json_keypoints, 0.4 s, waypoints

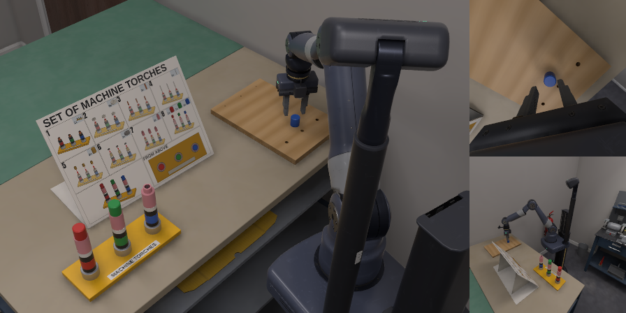R 544 -202 76, 1 0 -100, -40 -92 -1, 41. Base. Camera -514 693 1147, 62 -40 -67, -54 -84 0
{"arm": {"points": [542.8, -202.5, 196.2, 556.1, -174.4, 76.3, 531.7, -230.0, 76.0]}, "base": [0.0, 0.0, 0.000]}

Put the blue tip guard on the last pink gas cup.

{"arm": {"points": [544.1, -208.4, 190.4, 557.6, -180.9, 70.4, 533.3, -236.6, 70.3]}, "base": [0.0, -0.1, 0.000]}
